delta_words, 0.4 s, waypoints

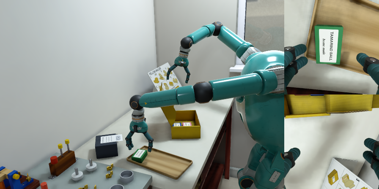R 198 417 1583, -26 97 3, -96 -26 8, 106, tips 0 -62 146, 12 61 147, -12 61 147. L -55 625 1105, -2 100 0, 92 1 -39, 82, tips 0 51 146, 12 -49 147, -12 -48 147. Base. Camera 693, -2 30 95, 100 7 0

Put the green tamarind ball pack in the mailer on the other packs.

R right 0 open 1t500499499i500500500m500500500 L left 1 down 21 near 3 tipleft 1 close 15t500491500i500513499m500512499
